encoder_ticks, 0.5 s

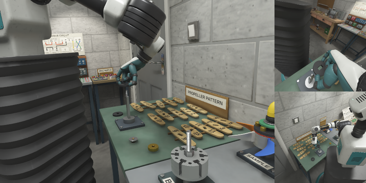R joints -15 60 123 98 -81 -40, 240 -267 168, -38 11 -92, 28 96 0, 32, tips 16 15 109, 15 79 110, 6 45 63, -10 43 56, -22 42 51. Torso joints 460. Base. Camera -444 -667 322, 87 43 -22, 43 -90 -7
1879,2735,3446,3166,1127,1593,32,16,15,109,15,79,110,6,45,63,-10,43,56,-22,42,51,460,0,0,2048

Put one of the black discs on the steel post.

1747,2922,3448,3288,1315,1496,17,16,20,108,16,74,110,6,45,63,-10,43,56,-21,41,51,460,0,0,2048
